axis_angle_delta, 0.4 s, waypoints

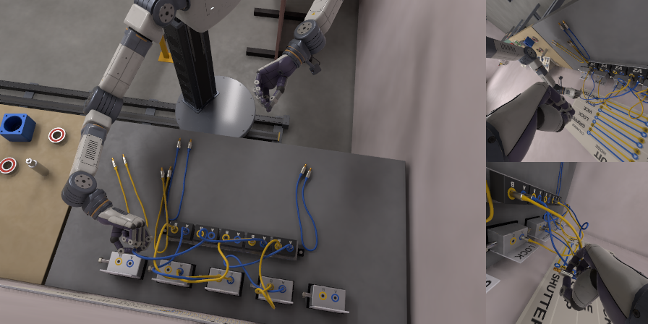R 529 -768 221, 74 -56 -38, 60 80 0, 0, tips 17 36 105, 19 58 107, 7 45 63, -10 43 56, -22 42 51. L 539 -250 332, 54 -84 4, 72 48 50, 0, tips 14 -46 122, 22 -51 126, 4 -49 125, -13 -51 122, -28 -53 109. Base. Camera 838 -680 1184, -26 28 -92, 75 67 -1

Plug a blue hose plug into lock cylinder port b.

right position: 1.8 -0.7 -11.4; rotation: -0.21 -0.22 -0.95 0.3; gripper: 0.0; thumb: 0.4 1.6 -0.9; index: 0.4 -1.7 -1.2; middle: 0.0 0.0 0.0; ring: 0.0 0.0 0.0; little: 0.1 -0.1 0.1
left position: 0.0 0.0 0.0; gripper: 0.1; thumb: 0.4 -2.1 -1.1; index: -0.3 1.6 -0.7; middle: 0.1 0.5 -0.3; ring: 0.0 -0.1 0.0; little: 0.0 0.0 0.0
